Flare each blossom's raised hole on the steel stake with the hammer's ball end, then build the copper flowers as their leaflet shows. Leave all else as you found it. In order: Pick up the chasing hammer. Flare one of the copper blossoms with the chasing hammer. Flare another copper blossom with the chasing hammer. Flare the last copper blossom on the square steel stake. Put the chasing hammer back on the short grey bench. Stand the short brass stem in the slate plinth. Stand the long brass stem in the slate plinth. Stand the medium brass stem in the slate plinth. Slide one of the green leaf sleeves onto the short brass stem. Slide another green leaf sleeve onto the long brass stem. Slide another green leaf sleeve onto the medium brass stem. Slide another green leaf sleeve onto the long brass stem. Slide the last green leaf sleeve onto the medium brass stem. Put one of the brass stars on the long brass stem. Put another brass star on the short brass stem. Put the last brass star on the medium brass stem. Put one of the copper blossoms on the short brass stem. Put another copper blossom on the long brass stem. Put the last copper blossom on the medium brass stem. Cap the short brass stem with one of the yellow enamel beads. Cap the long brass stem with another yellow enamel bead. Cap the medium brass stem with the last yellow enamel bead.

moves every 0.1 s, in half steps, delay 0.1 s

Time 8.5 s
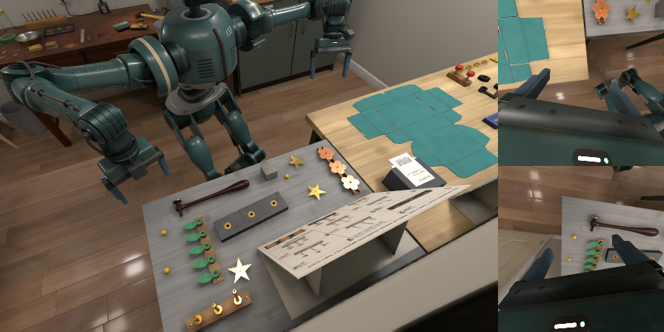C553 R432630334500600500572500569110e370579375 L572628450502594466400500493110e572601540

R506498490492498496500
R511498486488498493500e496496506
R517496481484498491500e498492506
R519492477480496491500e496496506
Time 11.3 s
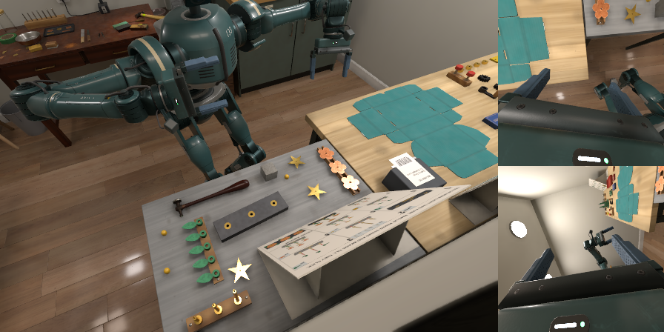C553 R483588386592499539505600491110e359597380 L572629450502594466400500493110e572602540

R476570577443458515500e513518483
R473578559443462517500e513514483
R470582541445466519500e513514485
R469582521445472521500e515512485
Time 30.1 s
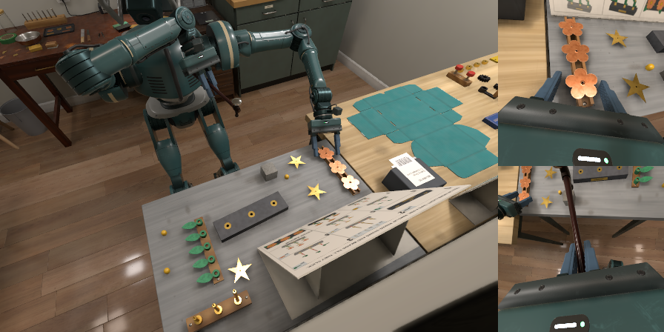C553 R471618412534584458422500437013e405574377 L569672391507560420400500492070e552617506

hold
hold
L500500500
hold
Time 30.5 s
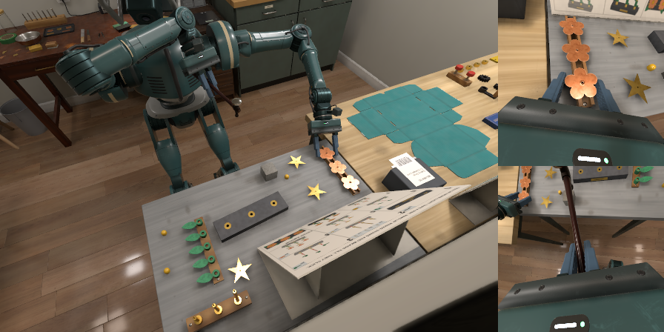C553 R471618412534584458422500437013e405574377 L569672391507560421400500491055e552617506

hold
L500494500
L498484498500502500500
L486462495502510500500
L470448491506520500500
L445452483510540498500
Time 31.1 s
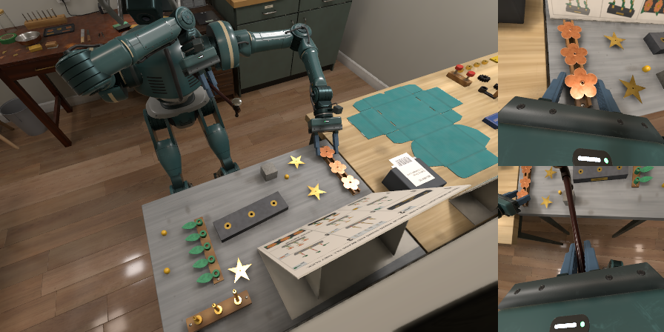C553 R472618412534584458422500437013e405574377 L567666391503561421400500496055e552616506

L423464476510562498500
L411472472508572500500
L407478474504572500500
L407484474500572502500
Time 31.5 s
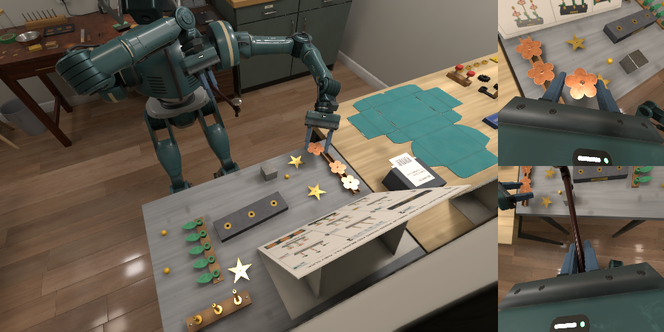C553 R472618412534584458422500437013e405574377 L550658385469566432409500541055e553627495

L409492476496570506500
L417502478494562506500
L427510481494552506500
L451516486496532506500
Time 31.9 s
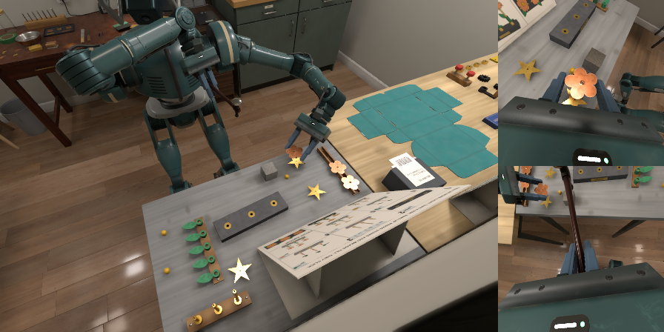C553 R472618412534584458422500437013e405574377 L531657380437562453440500580055e552637477

L476518493498512502500
L492514498498502500500
hold
hold
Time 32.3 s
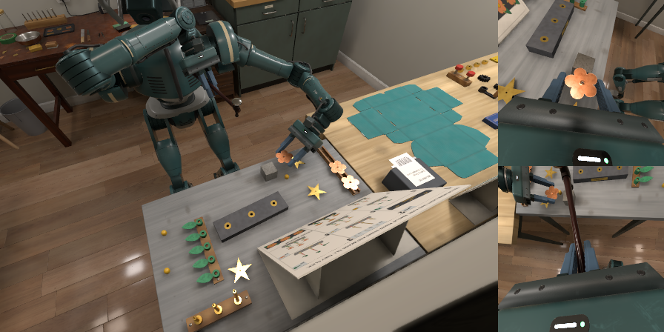C553 R472618412534584458422500437013e405574377 L526660379431560459449500586055e551640474

L500500500
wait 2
L488502495
R500498500 L475504487
R506492496 L455510476
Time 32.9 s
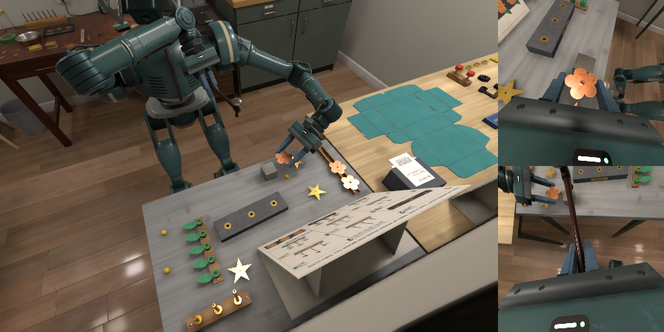C553 R472618412534584458422500437013e405574377 L525660378432560459448500586055e550640474

R514492491 L443512469
R531512479 L451516474e493508478
R550540468500498500500 L471520483
R562564461 L488520491
